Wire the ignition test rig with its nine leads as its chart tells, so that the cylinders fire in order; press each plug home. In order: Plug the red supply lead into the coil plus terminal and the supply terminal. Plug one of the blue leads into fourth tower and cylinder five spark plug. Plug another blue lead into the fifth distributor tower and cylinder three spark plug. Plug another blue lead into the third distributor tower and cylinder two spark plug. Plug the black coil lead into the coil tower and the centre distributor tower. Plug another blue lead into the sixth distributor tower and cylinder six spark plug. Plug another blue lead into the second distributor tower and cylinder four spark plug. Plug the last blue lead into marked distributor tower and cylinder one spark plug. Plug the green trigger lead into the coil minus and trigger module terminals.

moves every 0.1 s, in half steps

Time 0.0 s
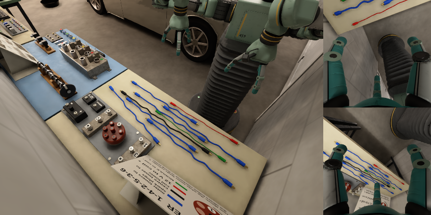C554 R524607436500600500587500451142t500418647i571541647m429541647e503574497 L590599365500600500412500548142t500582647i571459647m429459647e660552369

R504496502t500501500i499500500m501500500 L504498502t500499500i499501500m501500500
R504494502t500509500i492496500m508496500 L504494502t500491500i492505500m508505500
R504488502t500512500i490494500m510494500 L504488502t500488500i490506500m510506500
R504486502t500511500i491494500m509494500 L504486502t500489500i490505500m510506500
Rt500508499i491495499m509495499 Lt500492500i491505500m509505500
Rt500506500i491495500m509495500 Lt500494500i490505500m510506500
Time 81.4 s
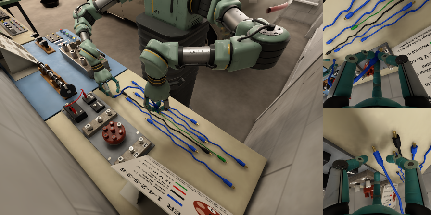C554 R433662396530591471592464483050t500467646i529517647m471516646e395593479 L500620338501600500576500436010t500510645i513492645m487493645e569551339

R506482505526526520500
R508488506526528523500 Lt500484490m530514477
R508490506528530524500
R508488506528530524500
R508488506528530524500
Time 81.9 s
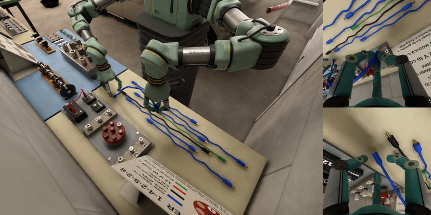C554 R434659397510598485590485459051t500467646i529517647m471517646e396585468 L500620338501600500576500436010t500510645i513492645m488493645e569551339

R506488505527530526500
R506490505527530526500
R506490505527530526500
R508490506528530524500
R506490505526530523500 Lt500485491m531513476
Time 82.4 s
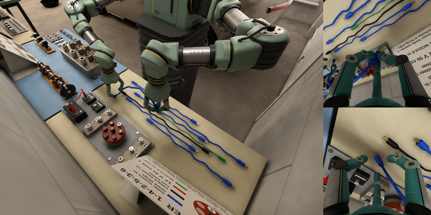C554 R435658398491599505579510440051t500467646i529517647m471517646e402577452 L500620338501600500576500436010t500510645i513492645m488493645e569551339

R504492505518520516500
R503494504511512510500
hold
hold
hold
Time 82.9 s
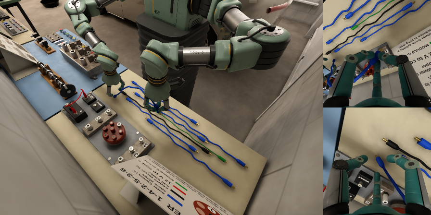C554 R435657399486598513574519435051t500467646i529517647m471517646e406574445 L500620338501600500576500436010t500510645i513492645m488493645e569551339

hold
R495514497496500495500
R491530495493502492500t500503500i497498500m503499500
R492540494493502492500t500505499i492495498m507496498
R499540493495502493500t500502500i497498500m502499500 Lt500486492i469509479m532513476
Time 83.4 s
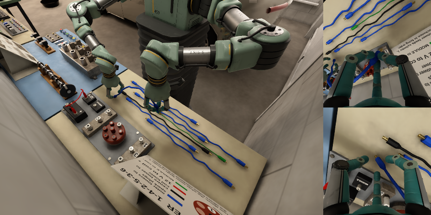C554 R434662397489599510574515434043t500470646i525514646m474515645e405578447 L500620338501600500577500436010t500510645i513492645m488493645e569551339

R506534489496500495500t500506498i491495497m508496497
R513528489t500513496i484491493m516491494
R511516492498500499500t500499501i502502501m499501501
Rm493504503
Ri511506504
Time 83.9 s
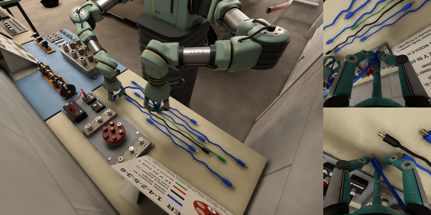C554 R436667395491599509574513434039t500471646i523514646m477514646e407583446 L500620338501600500576500436010t500510645i513492645m488493645e569551339

hold
Rt500505500i496498500m503498500
Rt500505500i496498500
Rt500505500i496498500m504498500
R501498503t500505500i496497500m503498500
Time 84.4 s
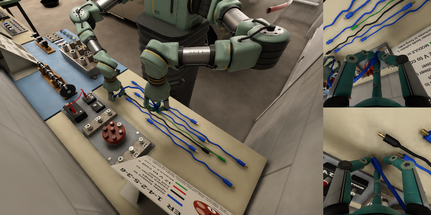C554 R436667395491599509574512434034t500476647i521513646m478513646e407583446 L500620338501600500576500436010t500510645i513492645m488493645e569551339

Rt500505500i496497500m503498500 Lt500487493
Rt500505500i496497500m503498500
Rt500505500i496498500m503498500
Rt500505500i496498500m503498500
Rt500505500i496498500m503498500 Li468508479
